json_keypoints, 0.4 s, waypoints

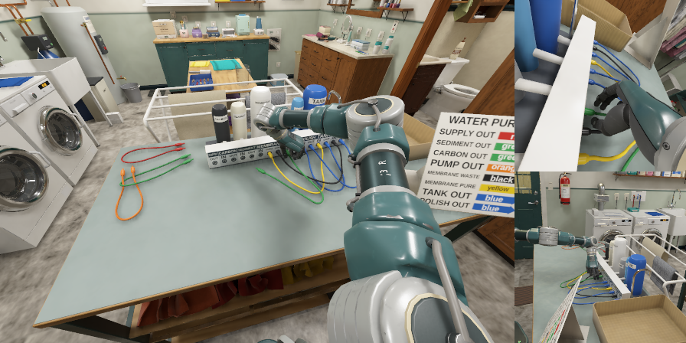R 536 -523 896, 13 -10 -99, -61 -79 0, 22, tips 15 28 124, 24 65 126, 6 66 125, -10 41 66, -22 39 59. Base. Head -36 43. Camera 121 -54 1380, 59 -43 -68, -59 -81 0
{"arm": {"points": [520.8, -511.8, 1014.4, 548.6, -506.5, 895.9, 522.9, -540.0, 895.9], "thumb": [15.1, 28.3, 124.2], "index": [24.1, 65.4, 125.7], "middle": [6.1, 65.6, 125.2], "ring": [-9.7, 40.7, 65.5], "little": [-21.6, 39.3, 59.0]}, "base": [0.0, 0.0, 0.000], "head": [-0.627, 0.749]}

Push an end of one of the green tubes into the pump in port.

{"arm": {"points": [520.4, -509.0, 1012.4, 547.4, -504.8, 893.9, 523.3, -536.1, 893.9], "thumb": [15.1, 29.2, 124.1], "index": [24.0, 62.9, 125.7], "middle": [6.1, 63.6, 125.2], "ring": [-9.7, 40.8, 65.9], "little": [-21.2, 39.4, 58.6]}, "base": [-0.1, 0.1, 0.000], "head": [-0.626, 0.749]}
